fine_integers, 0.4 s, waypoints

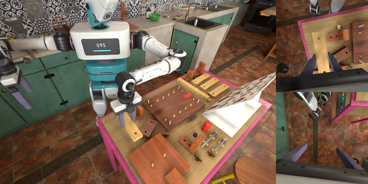R 340 -390 175, 0 0 -100, 92 40 0, 128. L 498 127 117, 1 -1 -100, -47 88 -1, 49. Base. Camera 882 137 678, -73 8 -68, 9 100 1
34039,-38991,17476,17232,26265,-28,12800,49755,12656,11687,-7551,30411,-117,4919,0,0,0

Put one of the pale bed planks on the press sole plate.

34039,-38970,17483,17227,26261,-34,12800,42620,25142,12593,-7707,30442,-3,3920,-2,2,1
